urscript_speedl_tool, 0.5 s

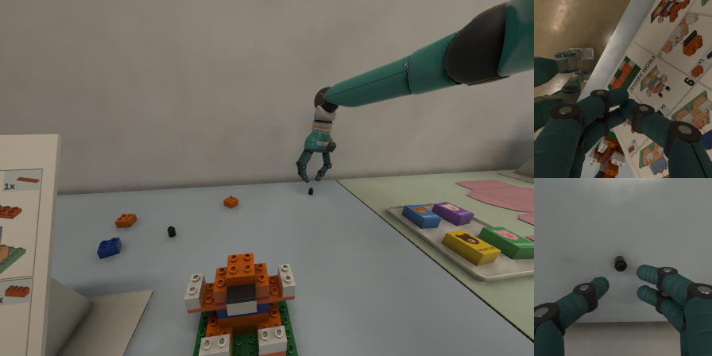R 151 228 550, -9 100 -3, -96 -10 -26, 27, tips 0 -23 146, 12 22 146, -12 22 146. L -275 74 10, 0 100 -1, -59 1 81, 0, tips 0 5 145, 12 -3 146, -12 -3 146. Base. Head -38 23. Camera 291, 0 39 92, 100 0 0

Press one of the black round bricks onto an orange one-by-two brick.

speedl(in_tool([0.000, -0.003, 0.061, 0.00, 0.00, 0.00]), a=5) # right
rq_move(200) # right
set_thumb([0.000, 0.000, 0.000]) # right
set_index([0.000, 0.000, 0.000]) # right
set_middle([0.000, 0.000, 0.000]) # right
speedl(in_tool([0.000, 0.000, 0.000, 0.00, 0.00, 0.00]), a=5) # left
rq_move(254) # left
set_thumb([0.000, 0.000, 0.000]) # left
set_index([0.000, 0.000, 0.000]) # left
set_middle([0.000, 0.000, 0.000]) # left
set_base([0.000, 0.000, 0.000])
set_head([0.00, 0.00])
